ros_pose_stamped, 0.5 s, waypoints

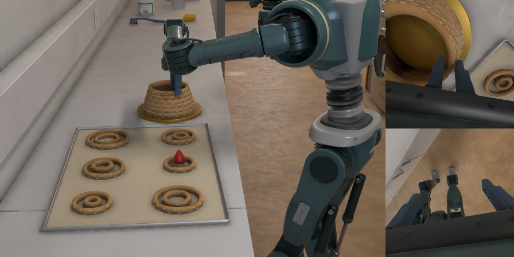R 314 -161 222, 0 0 -100, 0 -100 0, 110. L 514 131 97, 0 1 -100, -87 49 0, 20. Base. Camera -583 1612 689, 53 -76 -37, -82 -57 -1
right_pose: {position: {x: 0.3137, y: -0.1606, z: 0.2216}, orientation: {x: -1.000, y: 0.000, z: 0.000, w: 0.000}}
right_gripper: {position: 0.1100}
left_pose: {position: {x: 0.5142, y: 0.1314, z: 0.0973}, orientation: {x: -0.503, y: 0.864, z: 0.002, w: 0.002}}
left_gripper: {position: 0.0201}
base: {forward: 0.0000, left: 0.0000, turn_left: 0.000}

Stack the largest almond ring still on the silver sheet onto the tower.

left_pose: {position: {x: 0.5143, y: 0.1498, z: 0.1246}, orientation: {x: -0.537, y: 0.844, z: 0.002, w: 0.002}}
base: {forward: -0.0003, left: 0.0000, turn_left: 0.000}
